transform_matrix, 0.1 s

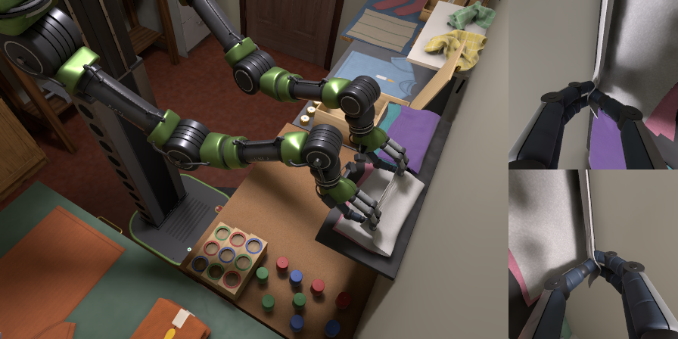R 839 -105 1178, 85 0 -53, 53 0 85, 0, tips 0 -2 145, 12 6 147, -12 7 147. L 848 77 1180, 85 0 -53, -53 0 -85, 0, tips 0 3 146, 12 -7 147, -12 -7 147. Base. Camera 807 -569 1909, -31 50 -81, 86 52 -1
right matrix: 0.002 0.533 0.846 0.839 1.000 -0.001 -0.001 -0.105 0.000 0.846 -0.533 1.178; gripper: 0.000; thumb: 0.000 -0.002 0.145; index: 0.012 0.006 0.147; middle: -0.012 0.007 0.147
left matrix: -0.003 -0.534 0.845 0.848 -1.000 0.003 -0.002 0.077 -0.002 -0.845 -0.534 1.180; gripper: 0.000; thumb: 0.000 0.003 0.146; index: 0.012 -0.007 0.147; middle: -0.012 -0.007 0.147
base: 0.000 0.000 0.000

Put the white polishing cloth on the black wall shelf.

right matrix: 0.002 0.600 0.800 0.819 1.000 0.000 -0.002 -0.103 -0.001 0.800 -0.600 1.165; thumb: 0.000 0.023 0.129; index: 0.012 -0.015 0.135; middle: -0.012 -0.014 0.136
left matrix: -0.003 -0.606 0.795 0.832 -1.000 0.003 -0.002 0.080 -0.001 -0.795 -0.606 1.166; thumb: 0.000 -0.024 0.129; index: 0.012 0.014 0.136; middle: -0.012 0.014 0.136
